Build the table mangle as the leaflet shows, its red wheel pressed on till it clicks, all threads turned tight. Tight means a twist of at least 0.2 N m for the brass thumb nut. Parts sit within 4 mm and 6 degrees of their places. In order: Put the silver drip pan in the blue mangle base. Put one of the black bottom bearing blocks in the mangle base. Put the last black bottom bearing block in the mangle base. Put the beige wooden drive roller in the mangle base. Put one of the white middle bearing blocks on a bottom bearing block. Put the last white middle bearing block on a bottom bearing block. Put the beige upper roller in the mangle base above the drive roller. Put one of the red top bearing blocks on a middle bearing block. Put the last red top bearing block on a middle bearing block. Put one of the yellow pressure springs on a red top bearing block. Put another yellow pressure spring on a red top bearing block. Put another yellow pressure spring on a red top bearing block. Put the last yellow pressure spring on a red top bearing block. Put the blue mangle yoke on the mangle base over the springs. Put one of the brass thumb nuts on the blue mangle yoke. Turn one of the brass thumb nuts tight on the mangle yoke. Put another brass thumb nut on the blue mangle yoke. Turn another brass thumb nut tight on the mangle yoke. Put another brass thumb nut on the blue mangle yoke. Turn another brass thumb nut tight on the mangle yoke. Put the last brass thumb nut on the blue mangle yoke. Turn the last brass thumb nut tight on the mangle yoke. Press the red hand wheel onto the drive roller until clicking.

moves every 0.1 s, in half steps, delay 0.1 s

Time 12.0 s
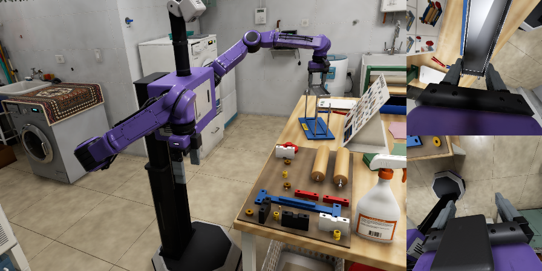C525 R479612427500600500464500407094e407598441 L639612618500600509401499512054e557549632

L502592533501500498500
L502614522501500498500e513536518
L500624512e517542514
L500628504e521548507
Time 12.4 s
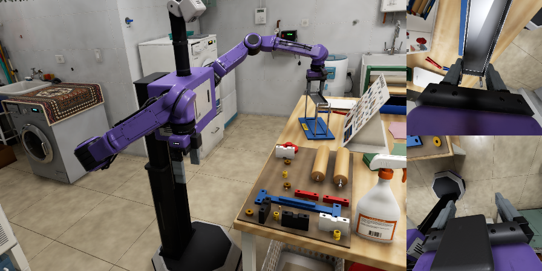C525 R479612428500600500464500407094e407598441 L639626624500600509401499512054e558552634

L501628503e522548501
L500626500e522550498
L500608500
L498586499
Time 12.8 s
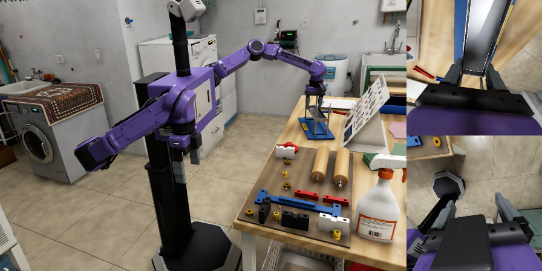C525 R479612428500600500464500407094e407598440 L639646624500600509401499512054e562560635

L498560499
L498542499
L498532499
L500526500
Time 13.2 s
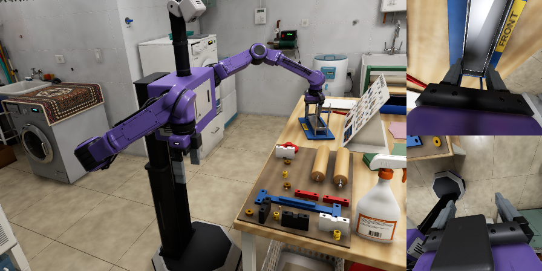C525 R479612428500600500464500407094e407598441 L639656624501600509401500512054e564565634

L500524500
L500520500
L500514500
hold
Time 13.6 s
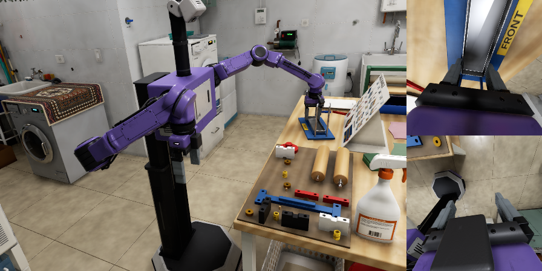C525 R479612428500600500464500407094e407598441 L639660624501600509401500512054e565567633

hold
hold
L500500500500500500510
hold
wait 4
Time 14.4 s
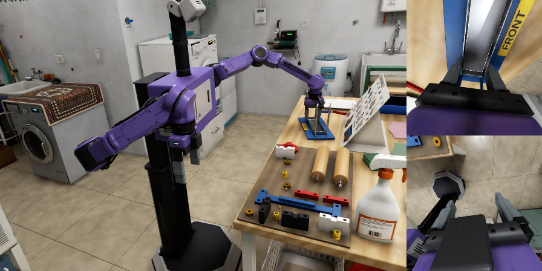C525 R479612428500600500464500407094e407598440 L639661624501600509401500512054e565568633

hold
hold
L500496500
L500482500
L500460500
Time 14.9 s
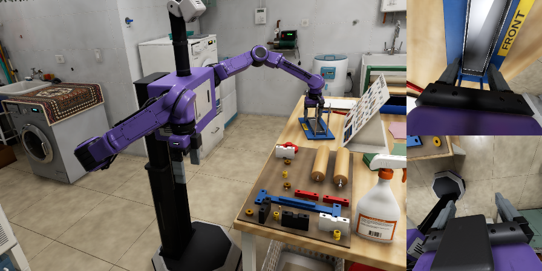C525 R479612428500600500464500407094e407598441 L639661624501600509401500512064e565568633

L500430500
L498404499e480458516
L498378499
L498362499
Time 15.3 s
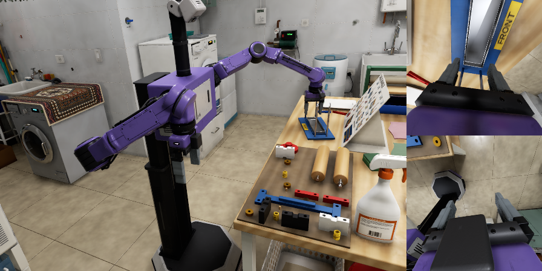C525 R479612428500600500464500407094e407598440 L639650624501600509401500512064e563563634

L493356492
L487358479500504500530e469442503
L467376452502506501500e465440501
L448396425501508503500
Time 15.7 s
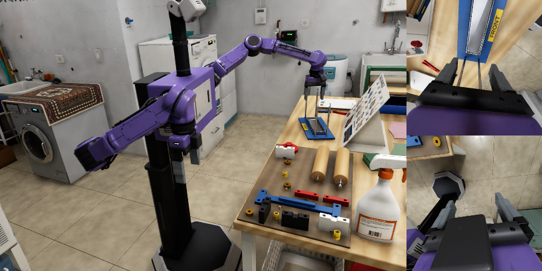C525 R479612428500600500464500407094e407598440 L638628622502600509401501513087e559554636

L431422402501510503500
L423442388499510502500
L418458381500510500500e465446481
L415468377500510500500e469452474
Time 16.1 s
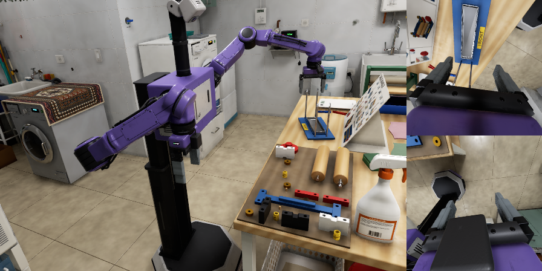C525 R479612428500600500464500407094e407597440 L628615607502600509402500518094e552544635

L413476376499510502500e474458469
L414482374501510503500e477460460
L414488374501510503500e481464455
L414490374499510502500e483468449
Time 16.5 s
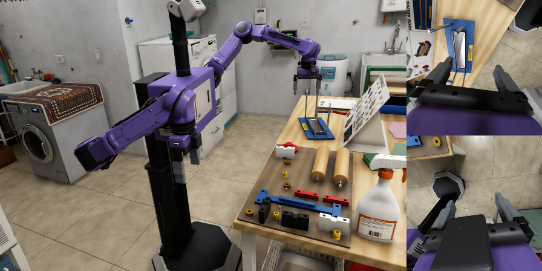C525 R479612428500600500464500407094e407597440 L615611588502600509403500523094e548537630

L420494385499510502500e484472450
L430496399499508502500e487478454
L445498421e491484463
L460500444
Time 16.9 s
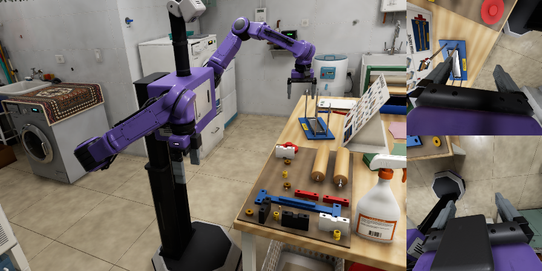C525 R479612427500600500464500407094e407598440 L603610570502600509404500528094e545532622

L477502467
hold
hold
hold
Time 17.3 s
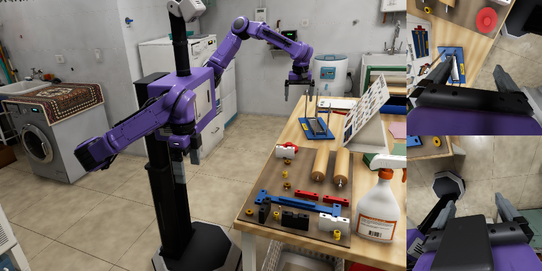C525 R479612428500600500464500407094e407598440 L600610564502600509404499529094e544530618

hold
R500496500 L500494500
R500482500e500482500 L500482500e499482502
R500464500e500464500 L500464500e499464502
R500450500e500450500 L499450502e499448502
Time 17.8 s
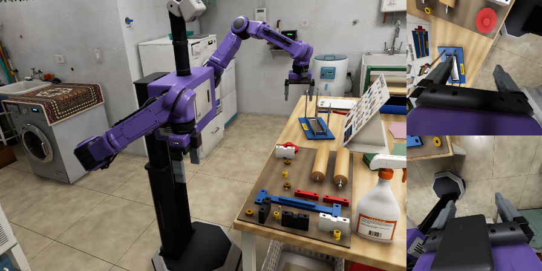C525 R479611428500600500464500407094e407597440 L600609564502600509404499529094e544530618

R499448502e499448502 L499448502e502446501
R499458502e499458502 L499458502e502456501
R500474500
hold
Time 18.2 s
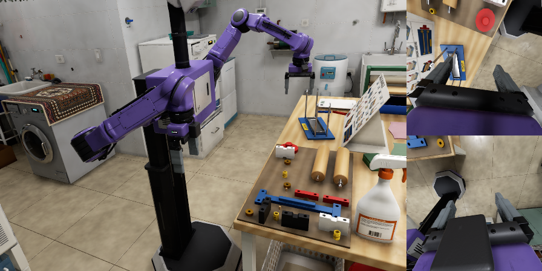C525 R479603428500600500464500407094e407589441 L599601564502600509404499529094e544522618

hold
hold
hold
hold
B500500497
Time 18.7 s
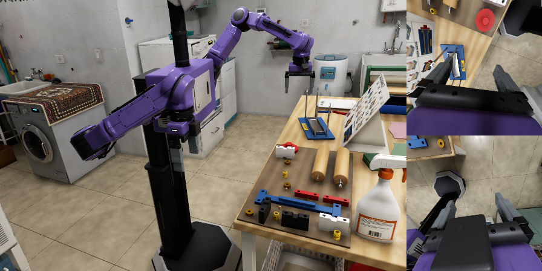C525 R479602427500600500464500407094e407588440 L599600564502600509404499529094e544521619

B500500490
B500500480
R498500499 L499498497 B500500470
L499498497 B500500460
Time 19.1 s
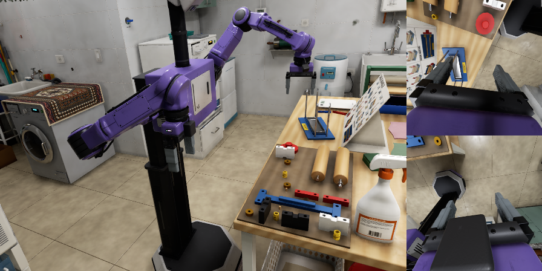C525 R475602427500600500460500408094e404588442 L600600559502600509405499532094e546521616

R496500500 B500500452
L499500497500502500500 B500500444
B500500437
B500500431
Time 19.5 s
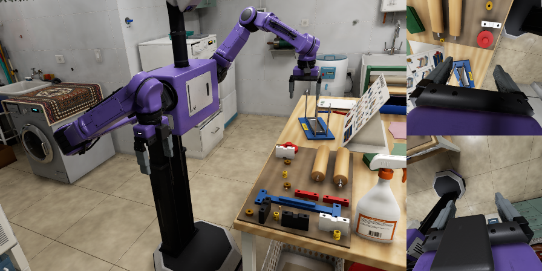C525 R455602426500600500448500415094e389588451 L598600539503600508411499546094e553521604

B500500426
B500500421
R497500501 B500500417
L498498499 B500500415
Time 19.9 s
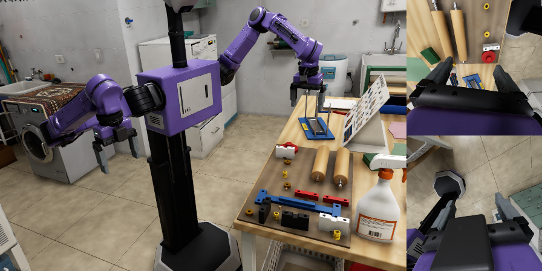C525 R427602431500600500430500428094e368588468 L591600509505600507424499564094e561521584

B500500415
B500500415
B500500416
B500500418
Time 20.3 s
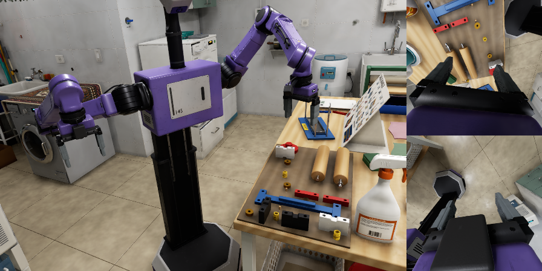C525 R396602443500600500415500447094e349588494 L575600479507600506442499581094e564521559

B500500422
L502500501 B500500427
B500500433
B500500439
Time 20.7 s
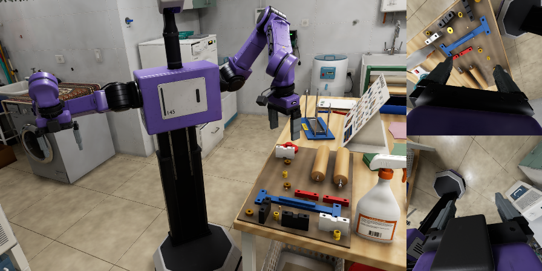C525 R372602460500600500405500467094e337588521 L554600455508600504461499592094e561521535

B500500447
R503498499 L502500501 B500500455
B500500464
L503500502 B500500473
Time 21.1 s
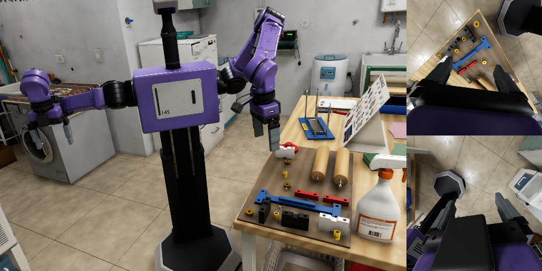C525 R359602474500600500402500482094e333588541 L538600443509600503475499597094e556521520

R501500498 B500500483
R502500497 L505500503 B501500492
L503500502 B508500498
B523500501
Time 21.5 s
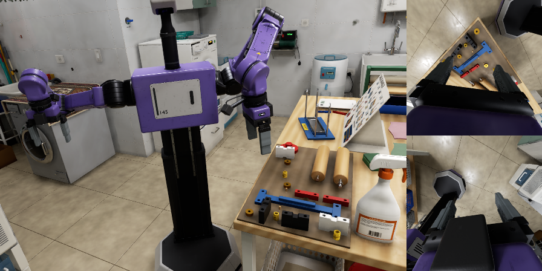C525 R355602478500600500401500486094e332588548 L533600440509600502479499598094e554521514

B539500501
R502504488 B549500501
B552500500
B548500501
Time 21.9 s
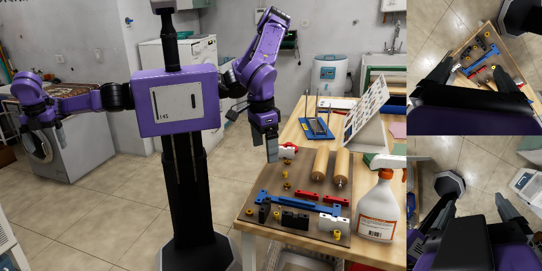C525 R358602461500600500401500486094e334588534 L536600423509600502479499598094e556521501

B535500500
B518500501
B505500506
B499500520
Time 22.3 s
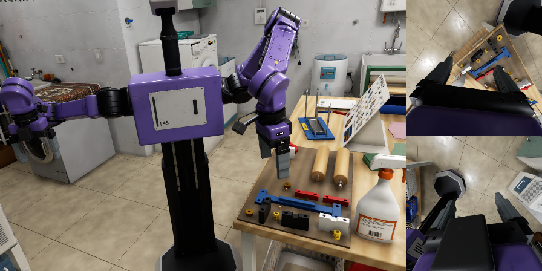C525 R360603448500600501401500486094e336588519 L538601410509600503479499598094e558521486

R500498504 L502498505498498499500 B499500537
R505500496 B500500553
R508500490 L507504495 B500500563
B500500570
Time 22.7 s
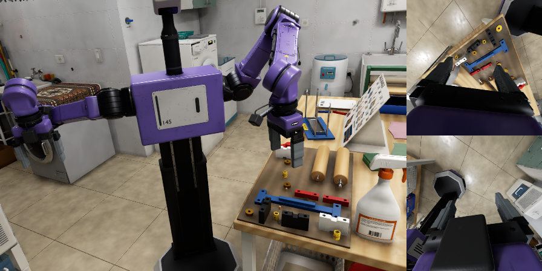C525 R370602438500600500403500474094e337588507 L551600421509600503467500594094e562521495

L502498505 B500500572
B500500569
B499500562
B500500551
